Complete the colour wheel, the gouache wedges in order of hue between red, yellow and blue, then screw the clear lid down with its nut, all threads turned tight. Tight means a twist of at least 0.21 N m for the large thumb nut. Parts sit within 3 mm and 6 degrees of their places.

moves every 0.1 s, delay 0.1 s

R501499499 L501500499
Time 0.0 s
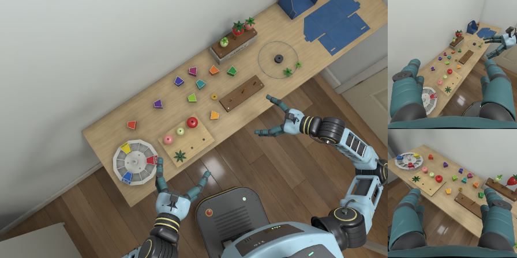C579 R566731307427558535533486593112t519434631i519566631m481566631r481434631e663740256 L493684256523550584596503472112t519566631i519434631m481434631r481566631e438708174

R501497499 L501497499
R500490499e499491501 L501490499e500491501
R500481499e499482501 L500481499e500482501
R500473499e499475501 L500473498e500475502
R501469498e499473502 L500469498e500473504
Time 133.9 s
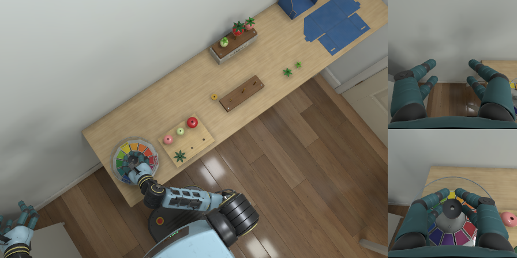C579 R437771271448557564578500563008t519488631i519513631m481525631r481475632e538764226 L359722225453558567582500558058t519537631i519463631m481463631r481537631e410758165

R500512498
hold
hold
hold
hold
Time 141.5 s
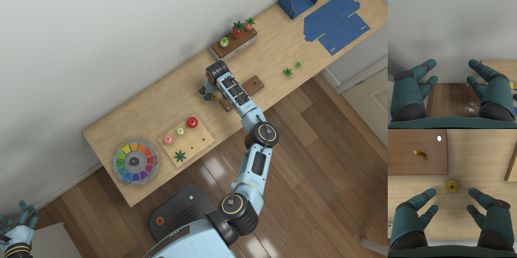C579 R524791351500600499419499442058t519463631i519537631m481537631r481463631e558722284 L359722226453558567582500558058t519537631i519463631m481463631r481537631e410758165

hold
hold
R499506499501500500500t500505500i500495500m500495500r500505500
R499514499
R499518498501500500500t500505500i500495500m500495500r500505500
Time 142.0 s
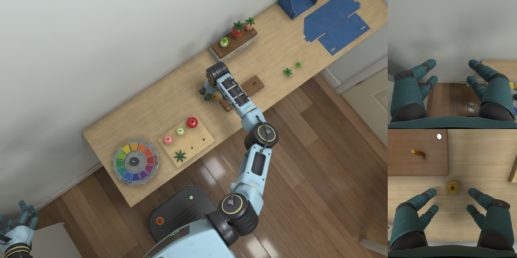C579 R524794351500600500418500442052t519466631i519534631m481535631r481466631e558723284 L359722225453558567582500558058t519537631i519463631m481463631r481537631e411758165

R500517498t500501500i500499500m500499500r500501500
R500511499t500508499i500487498m500487498r500513498
R500505499t500502500i500497500m500497500r500503500
R500501499t500510498i500485497m500485497r500515497
Rt500498501i500503501m500503501r500497501
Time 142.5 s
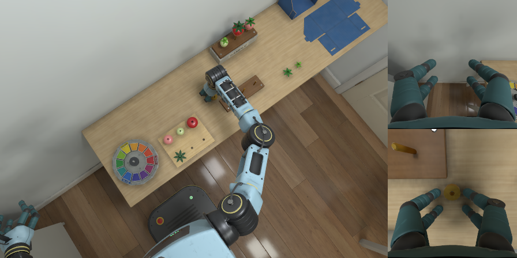C579 R524799351500600500418500442038t519472630i519526630m481527631r481474630e556724283 L359722226453558567582500558058t519537631i519463631m481463631r481537631e411758165

hold
Ri500507501m500507501r500493501
Rt500498500
hold
R499498498
hold
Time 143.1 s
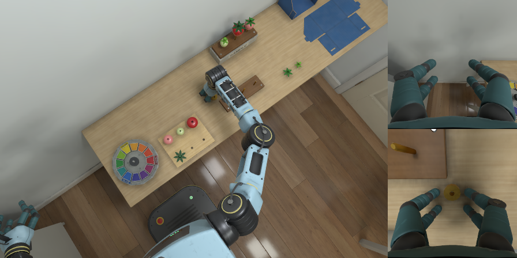C579 R524799351500600500418500442043t519470631i519530631m481530631r481470631e557724283 L359722226453558567582500558058t519537631i519463631m481463631r481537631e411758165

hold
hold
Rt500506500i500494500m500494500r500506500
Rt500503499i500496499m500495499r500504499
Rt500514496i500479494m500479494r500521494
Rt500505500i500495500m500495500r500505500
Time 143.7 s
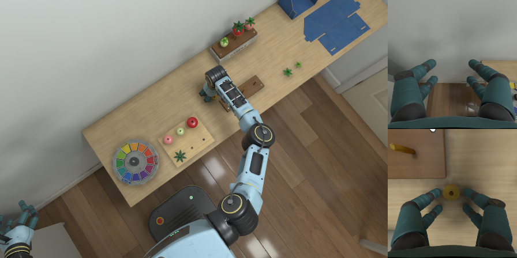C579 R524799350500600500418500442037t519473631i519527631m481527631r481473631e557724283 L359722226453558567582500558058t519537631i519463631m481463631r481537631e411758165

Ri500497501m500497501r500503501
Rt500501501i500497500m500498501r500501501
Rt500515495i500476491m500478491r500522491
Rt500526487i500461477m500462477r500538477
Rt500526487i500462476m500465477r500535477
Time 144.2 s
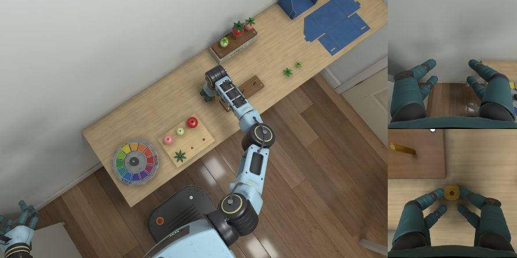C579 R524799350500600500418500442024t519479630i519519630m481515629r481485629e557724283 L359722225453558567582500558058t519537631i519463631m481463631r481537631e411758165

Rt500525489i500464480m500478487r500522487
R500497499t500521492i500468484m500483491r500517491
R499487498t500518493i500471486m500486493r500514493
R497474496t500516495i500474488m500488494r500511495
R489459489500498500500t500513496i500477490m500492496r500508496
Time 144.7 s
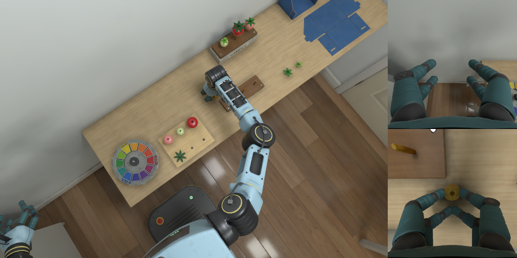C579 R524797350500600501418500442021t519481629i519519630m481505626r481495626e558723283 L359722226453558567582500558058t519537631i519463631m481463631r481537631e411758165

R479451479500497500500t500511497i500480492m500495498r500505498e516482501
R464454467500495500500t500509498i500483494m500497499r500503499
R453464457499494500500t500508498i500486495m500499500r500501500
R445478450499492500500t500507499i500488497m500501501r500498501
R442488447499492500500t500506498i500491497m500503501r500497501
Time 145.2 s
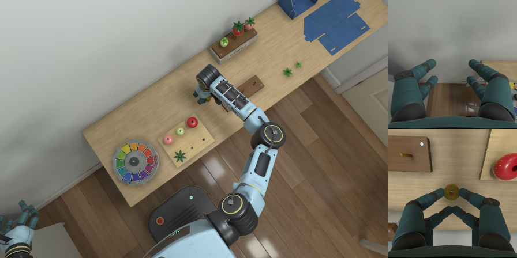C579 R510779339500600501422501437023t519480630i519518630m481507627r481493627e563718283 L359722225453557567582500558058t519537631i519463631m481463631r481537631e410758165

R441495446499491500500t500504499i500493498m500505502r500495502
R440498446499491501500t500503499i500494498m500506502r500494502
R440499446499491501500t500502500i500495499m500506502r500494502
R440499446499492501500t500503500m500503501r500497501
R440499445499492500500t500505499i500492498m500499500r500501500
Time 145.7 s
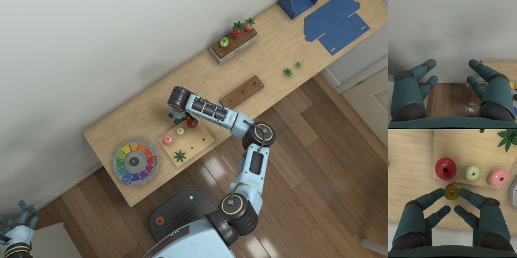C579 R486777319500600501430501429024t519479631i519519631m481512629r481488629e555723284 L359722226453558567582500558058t519537631i519463631m481463631r481537631e410758165

R441499446500492500500t500506498i500491497m500497499r500503499
R441499446500491500500
R441499447500491501500t500505499i500493498m500499500r500501500
R442499447500492501500t500503500i500494499m500502501r500498501
R445499449500492501500
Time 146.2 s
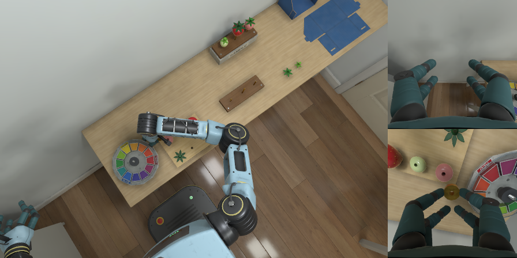C579 R457777293500600501441501419024t519479631i519519631m481511629r481489629e530732284 L359722225453558567582500558058t519537631i519463631m481463631r481537631e410758165

R451499454500493501500i500495499m500503501r500497501
R459499461499494501500t500503499i500496499m500503501r500497501
R468499470499495501500r500497501
R476500477i500497499m500502501
R484503484500498501500t500502499m500502500
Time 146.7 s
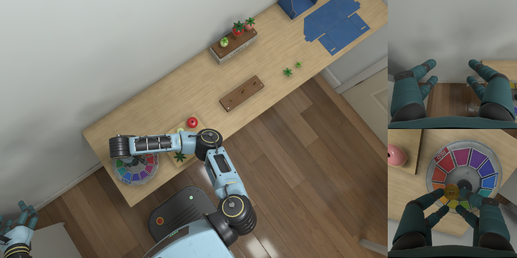C579 R438777277500600500448501414024t519479631i519519632m481514630r481485630e514734280 L359722225453558567582500558058t519537631i519463631m481463631r481537631e410758165

R491506490500498500500
R496505495r500499500
Ri500496499
R501501500500500501500t500504499i500492498m500497499r500503499
Rt500506499i500490497m500494498r500506498
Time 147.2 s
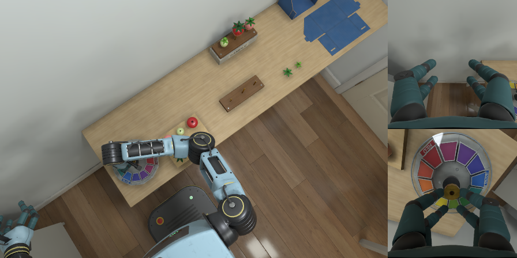C579 R433779273500600500451500413025t519479631i519520632m481516630r481484631e509734278 L359722225453558567582500558058t519537631i519463631m481463631r481537631e410758165

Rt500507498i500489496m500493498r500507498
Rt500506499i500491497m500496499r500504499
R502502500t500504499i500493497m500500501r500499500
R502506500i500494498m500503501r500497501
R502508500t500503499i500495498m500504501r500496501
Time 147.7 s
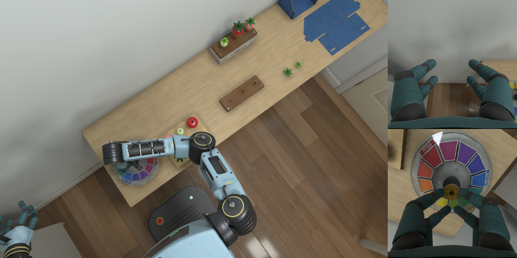C579 R433780273500600500450500413024t519479631i519519631m481511629r481489629e509734278 L359722225453558567582500558058t519537631i519463631m481463631r481537631e410758165

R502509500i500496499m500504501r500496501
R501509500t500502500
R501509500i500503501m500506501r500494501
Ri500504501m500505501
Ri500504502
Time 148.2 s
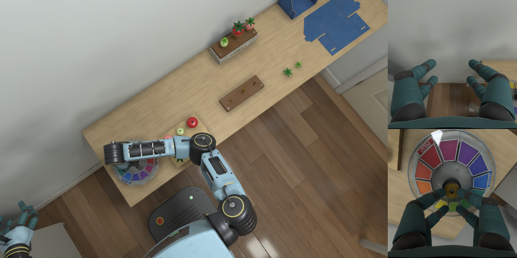C579 R433782273500600500451500413020t519480631i519517630m481516630r481484630e509735277 L359722225453557567582500558058t519537631i519463631m481463631r481537631e411758165

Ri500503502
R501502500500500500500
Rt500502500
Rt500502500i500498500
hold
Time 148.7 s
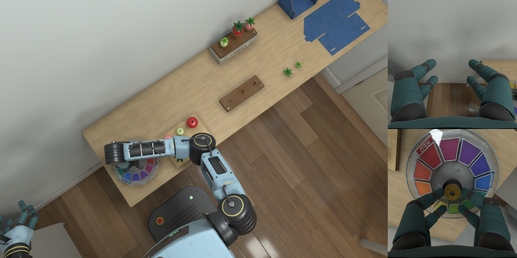C579 R433784273500600500451500413026t519480632i519522632m481519631r481481631e510735277 L359722225453558567582500558058t519537631i519463631m481463631r481537631e410758165

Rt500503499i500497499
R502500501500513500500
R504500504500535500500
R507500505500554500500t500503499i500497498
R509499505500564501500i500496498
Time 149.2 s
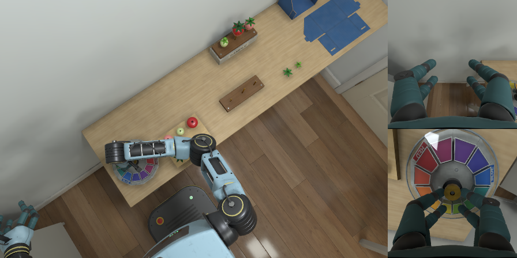C579 R434784274500600500424500434025t518480631i519521632m481519631r481481631e510737276 L359722225453558567582500558058t519537631i519463631m481463631r481537631e410758165

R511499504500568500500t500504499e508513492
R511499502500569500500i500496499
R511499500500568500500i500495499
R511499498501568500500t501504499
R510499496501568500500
